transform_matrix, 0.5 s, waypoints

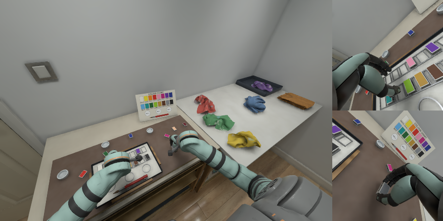R 417 -293 66, 2 1 -100, 97 -22 2, 27, tips 12 20 104, 18 59 105, 3 60 105. L 463 -10 80, 10 1 -99, -97 -21 -10, 37, tips 13 -14 105, 18 -64 106, 3 -64 105. Base. Camera 112 -46 627, 67 -41 -62, -49 -87 4
right matrix: 0.223 0.975 0.019 0.417 0.975 -0.223 0.014 -0.293 0.018 0.016 -1.000 0.066; gripper: 0.027; thumb: 0.012 0.020 0.104; index: 0.018 0.059 0.105; middle: 0.003 0.060 0.105
left matrix: 0.206 -0.973 0.102 0.463 -0.978 -0.206 0.012 -0.010 0.010 -0.103 -0.995 0.080; gripper: 0.037; thumb: 0.013 -0.014 0.105; index: 0.018 -0.064 0.106; middle: 0.003 -0.064 0.105
base: 0.000 0.000 0.000

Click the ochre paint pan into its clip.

right matrix: 0.073 0.995 0.071 0.445 0.993 -0.079 0.086 -0.172 0.092 0.064 -0.994 0.075; gripper: 0.012; thumb: 0.013 0.030 0.102; index: 0.017 0.054 0.104; middle: 0.003 0.057 0.104
left matrix: 0.554 -0.832 0.037 0.438 -0.833 -0.553 0.021 0.083 0.003 -0.043 -0.999 0.084; index: 0.018 -0.065 0.106
